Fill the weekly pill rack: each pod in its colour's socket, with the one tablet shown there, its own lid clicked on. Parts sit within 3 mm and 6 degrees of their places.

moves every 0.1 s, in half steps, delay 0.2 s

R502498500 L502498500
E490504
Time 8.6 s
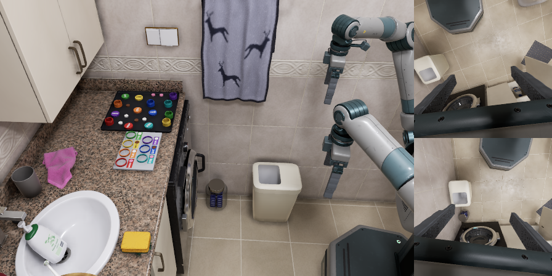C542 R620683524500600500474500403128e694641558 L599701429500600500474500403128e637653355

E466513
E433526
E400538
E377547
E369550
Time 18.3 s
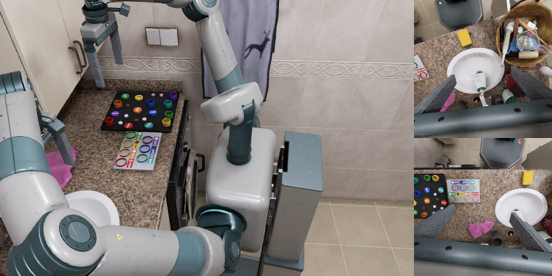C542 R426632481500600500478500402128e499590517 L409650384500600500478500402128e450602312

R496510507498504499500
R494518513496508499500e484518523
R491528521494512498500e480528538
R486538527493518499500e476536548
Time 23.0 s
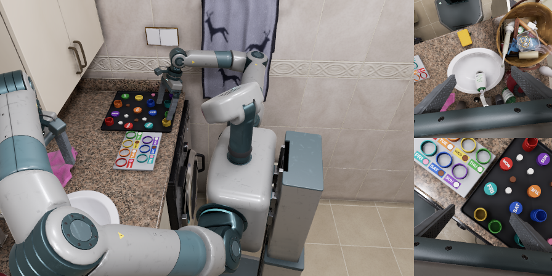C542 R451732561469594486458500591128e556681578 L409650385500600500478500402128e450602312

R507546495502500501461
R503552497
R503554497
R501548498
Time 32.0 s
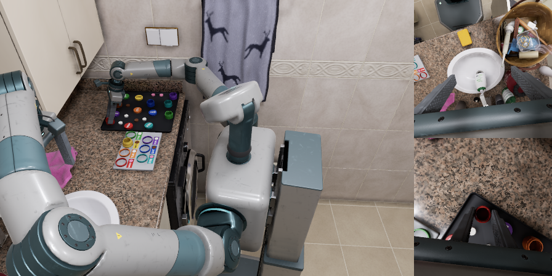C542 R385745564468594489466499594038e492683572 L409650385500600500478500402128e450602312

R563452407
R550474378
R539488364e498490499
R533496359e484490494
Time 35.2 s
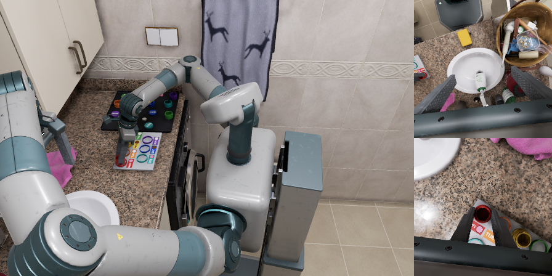C542 R410743495468594488466500594038e485680569 L409650384500600500478500402128e450603312

hold
hold
hold
R503502500500500500510
R503502500500500500509
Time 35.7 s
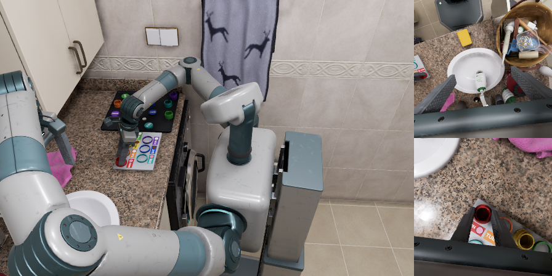C542 R410745495468594488466500594038e485682569 L409650384500600500478500402128e450602312

hold
hold
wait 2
R500496500
R500476500
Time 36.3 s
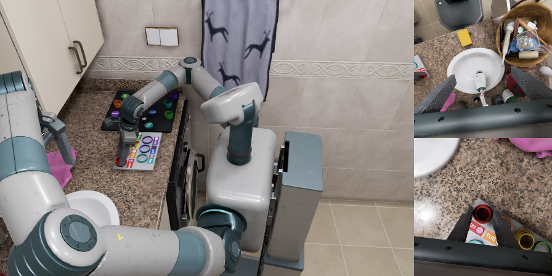C542 R410745495468594488466500594047e485682569 L409650384500600500478500402128e450603312

R499456507
R493442533
R488444565
R480456597500498500500e548484521
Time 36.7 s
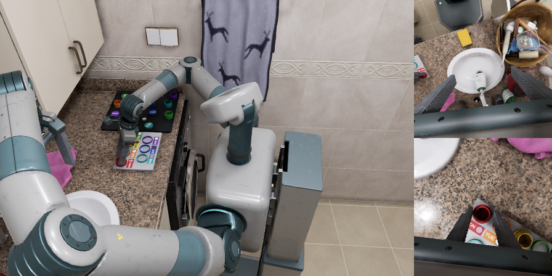C542 R410743496468594488466500594047e485681569 L409650384500600500478500402128e450603312

R476474615500496500503e553490523 Le497500503
R473488625
R473496628
R473494628502498501500
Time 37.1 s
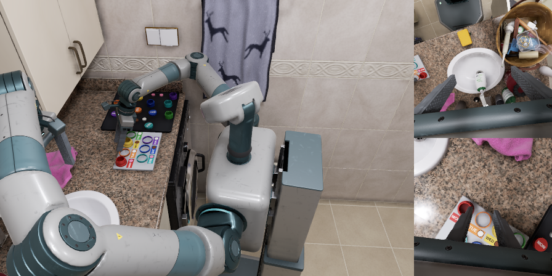C542 R407735509468594488465500594050e493678573 L409650384500600500478500402128e450602312

R473496628502496501500
R473498628
R473498628
R473498628502498501500e500500500
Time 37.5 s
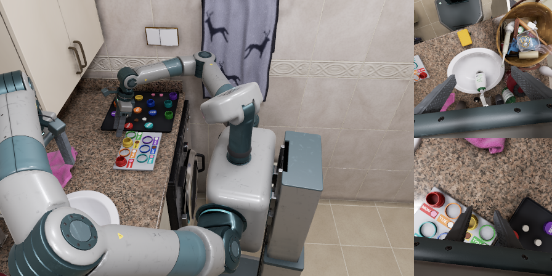C542 R402735531468594487463500593050e500679575 L409650384500600500478500402128e450602312

R473498625e494494498
R471498626502498501500e481496495
R471496626502498501500
R473496628502498501500
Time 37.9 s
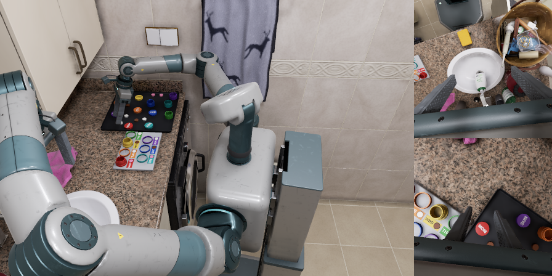C542 R397735553469594486461501592050e502679576 L409650385500600500478500402128e450602312

R473498628503498500500
R473498625503498500500
R472502622503498500500
R475510609502498501500
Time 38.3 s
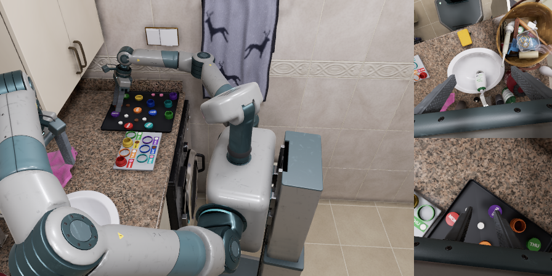C542 R392735575469594485460501592050e497679574 L409650385500600500478500402128e450602312

R479520592
R486528561504498501500
R493528533
R497520513
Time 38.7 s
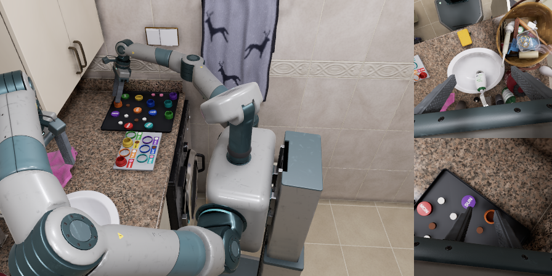C542 R388736595469594484458502591050e486680570 L409650385500600500478500402128e450602312

hold
hold
hold
hold
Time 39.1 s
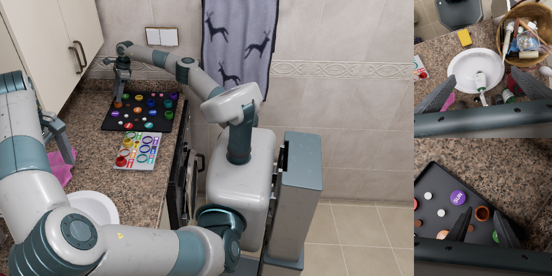C542 R386741600469594486458500591050e482682567 L409650385500600500478500402128e450602312

hold
R503496497
R502494494
hold
hold
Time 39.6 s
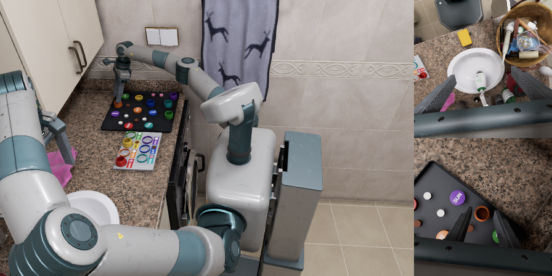C542 R386741600469594486458500591050e482682568 L409650385500600500478500402128e450602312

hold
R501512498
R501526498
R503536497
R503534497
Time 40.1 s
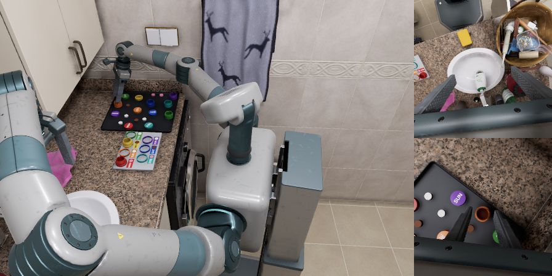C542 R386741599469594486458500591050e482682568 L409650385500600500478500402128e450602312

R503522497
hold
hold
R503496497500500500481
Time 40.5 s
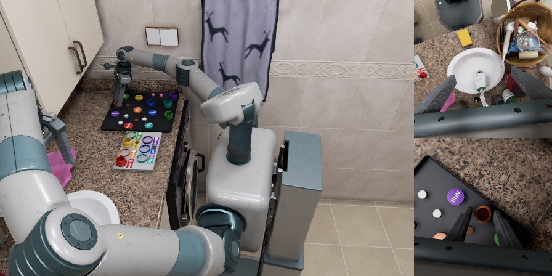C542 R386747600469594486458500591050e482685568 L409650385500600500478500402128e450602312

hold
hold
hold
hold
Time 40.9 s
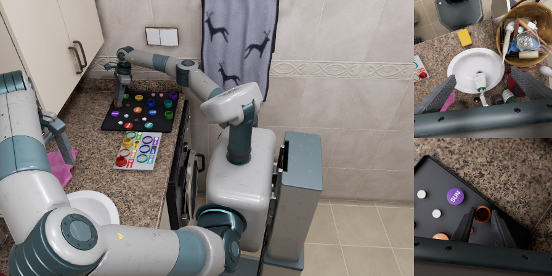C542 R386747600469594486458500591038e482685568 L409650385500600500478500402128e450602312

R503496497500500500504
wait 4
R501476496
R504454493
R507432472
R517426447500498500500
R526438415500496500500
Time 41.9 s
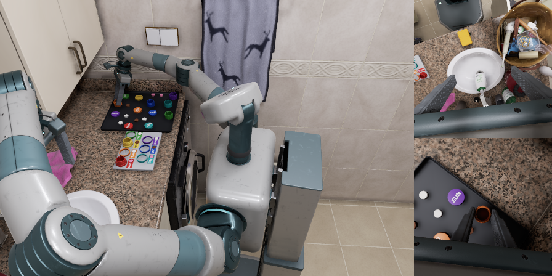C542 R386745599469594486458500591038e482683568 L409650385500600500478500402128e450602312

R532458392497494500500
R536478377497492500500e562492525
R536490371497492500500
R537496370498492499500
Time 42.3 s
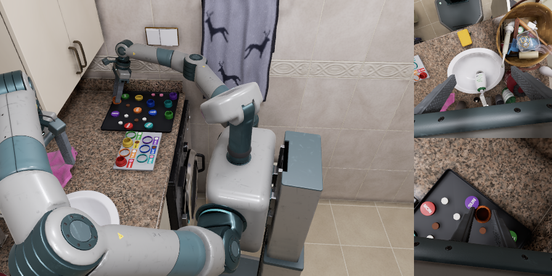C542 R390734588469594486457499590038e492680572 L409650384500600500478500402128e450602312

R538500368498492499500
R537500370498492499500
R537498370497492500500
R537498370497492500500
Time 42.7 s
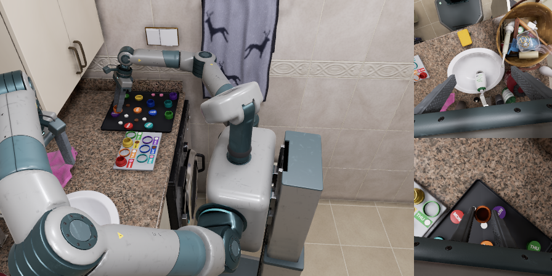C542 R395733567470594485453499588038e501679576 L409650385500600500478500402128e450602312

R537498370498492499500
R537500370498492499500e490498497
R537500370498492499500e484492495
R537500370498492499500
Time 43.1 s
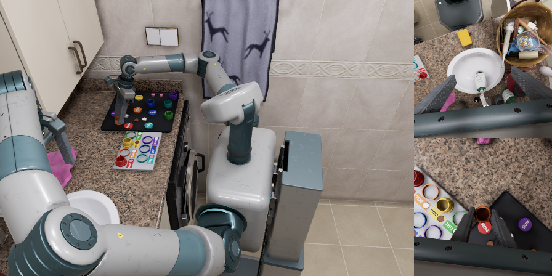C542 R401733546470594483449499586038e504680576 L409650385500600500478500402128e450602312

R536500371498492499500
R533502384498492499500
R529508402
R521516430497496500500
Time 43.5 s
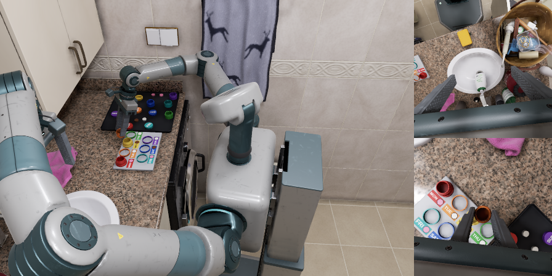C542 R407734524471594482446499584038e501678576 L409650384500600500478500402128e450602312

R512520453497496500500
R506514477
hold
R504500495
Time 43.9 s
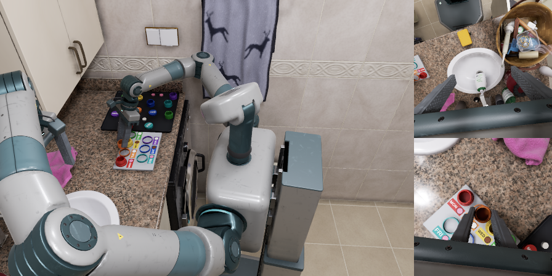C542 R411736510472594481443500582038e498679574 L409650384500600500478500402128e450602312

hold
hold
hold
hold
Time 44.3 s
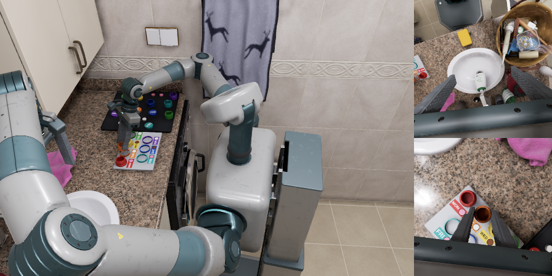C542 R411737509472594480443500582038e497680574 L409650384500600500478500402128e450602312

hold
R502500501
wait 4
R501512498
R501524498
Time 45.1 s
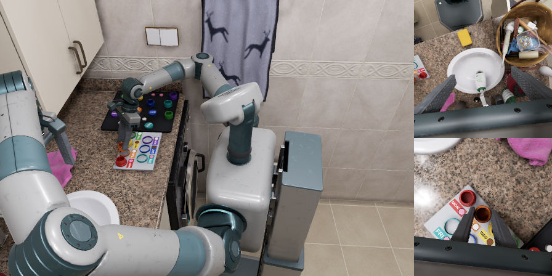C542 R411737510472594480443500582038e497680574 L409650384500600500478500402128e450602312

R501532498
R503530500
R503526500
R503524500
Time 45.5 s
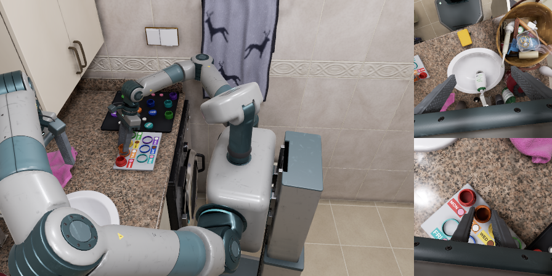C542 R411741510472594480443500582038e497681574 L409650384500600500478500402128e450602312

R501514498
hold
R501502498
hold
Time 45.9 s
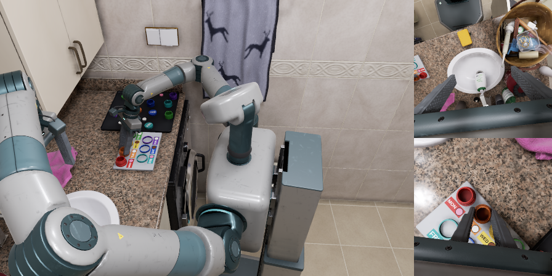C542 R411745510472594480443500582038e498683575 L409650384500600500478500402128e450602312

hold
R501502498500500500510
R501502498500500500509
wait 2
R503484500
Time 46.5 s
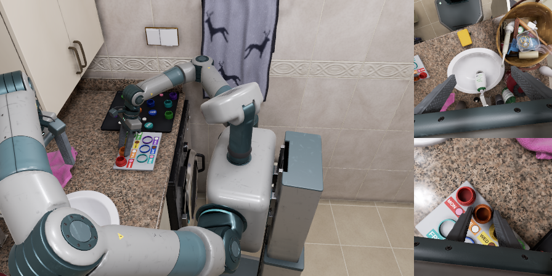C542 R411746510472594480443500582048e498684575 L409650384500600500478500402128e450602312

R504464501e498480499 Le495500503
R514446517500502500500
R533440545500506500500
R552448576500512500500
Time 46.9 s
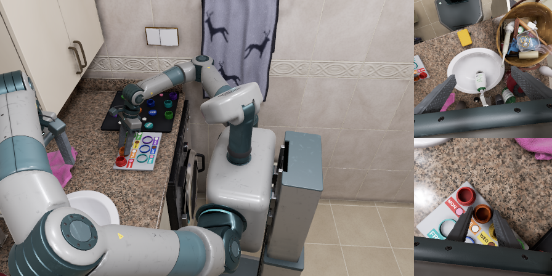C542 R411744510472594480443500582047e498683575 L409650384500600500478500402128e450602312

R567466599500516500500
R575482611501516498503
R578494616501518498500
R578498616501518498500
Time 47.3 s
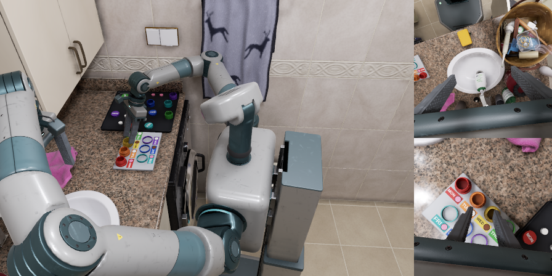C542 R418735520471594482447500585047e510679578 L409650384500600500478500402128e450602312

R578500616500518500500
R578498616500518500500
R578496616500518500500
R580498614501518498500
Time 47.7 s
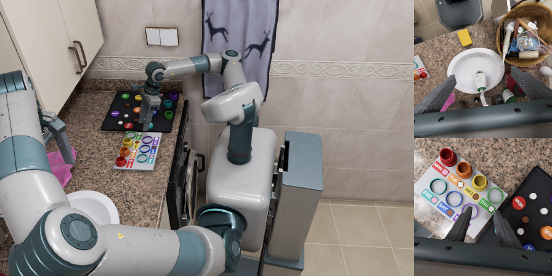C542 R431735540469594485456500590050e531681581 L409650385500600500478500402128e450602312

R578500616501518498500
R573506606501516498500
R565514594502516501500
R548524571502512501500e553506489
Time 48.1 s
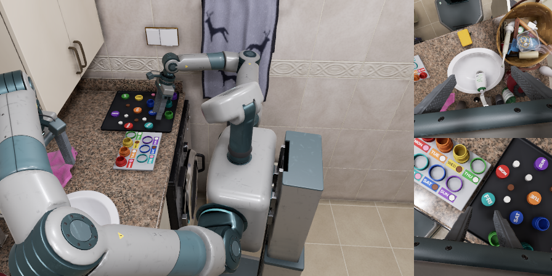C542 R444735560468594488466501594050e550681579 L409650385500600500478500402128e450602312

R533530545503508500500e531506494
R516526521501504498500e513506497
R506514508e504502501
Re499500502
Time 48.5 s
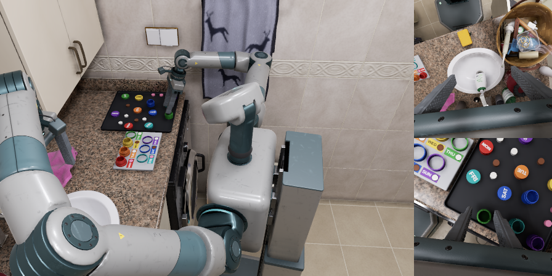C542 R453739574467594490473500596050e561681577 L409650384500600500478500402128e450603312

hold
hold
hold
hold
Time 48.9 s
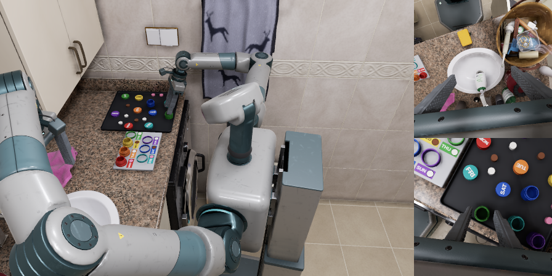C542 R454741575467594491474500597050e561682577 L409650385500600500478500402128e450603312

hold
hold
R501496496
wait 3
R503512497
R501526496
R503536497
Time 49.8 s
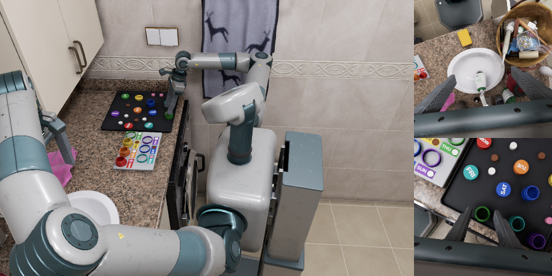C542 R454741575467594491474500597050e561682577 L409650385500600500478500402128e450603312

R500534497
R501522498
hold
hold
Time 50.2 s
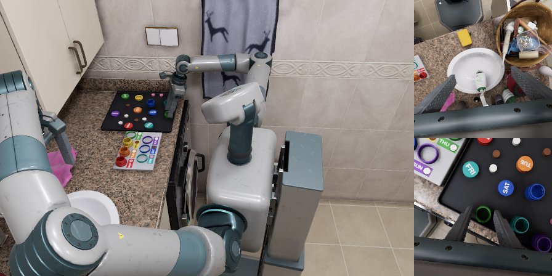C542 R454746575467594491474500597050e561682577 L409650385500600500478500402128e450603312

R503498497502500501481
hold
hold
hold
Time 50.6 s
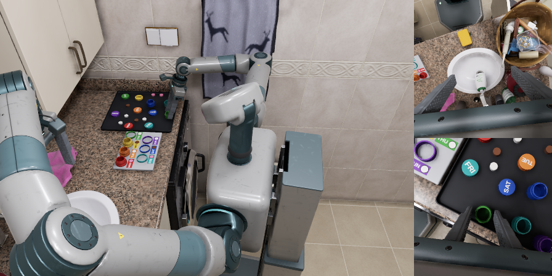C542 R454747575467594491474500597042e561682577 L409650385500600500478500402128e450603312

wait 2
R500474497500500500504
R495450493
R477428478500496500500
R456426456500490500500
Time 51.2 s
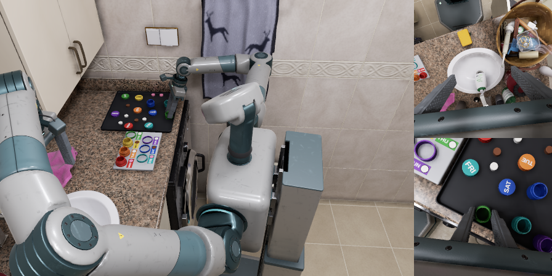C542 R454747575467594491474500597038e561682577 L409650385500600500478500402128e450603312

R428440433500482500500
R409462415500478500500
R397482405500474500500e376492515 Le497498503
R397492402500474500500
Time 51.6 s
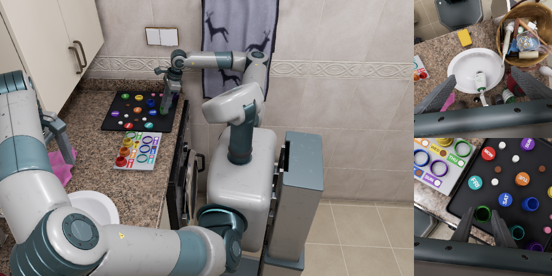C542 R448736569467594490469500595038e554681579 L409650384500600500478500402128e450603312

R394494403500474500500
R398498404500474500500
R407504411500476500500
R420510424499480502500
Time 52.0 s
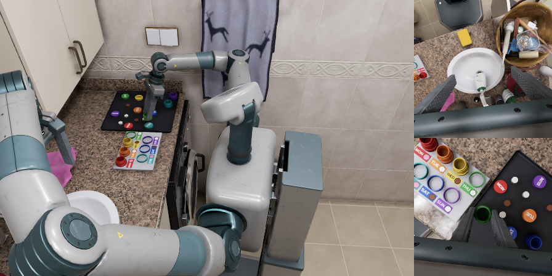C542 R430733554470594485455500590038e533680581 L409650385500600500478500402128e450602312

R443516446500486503500
R464518465500490503500
R484514482
hold
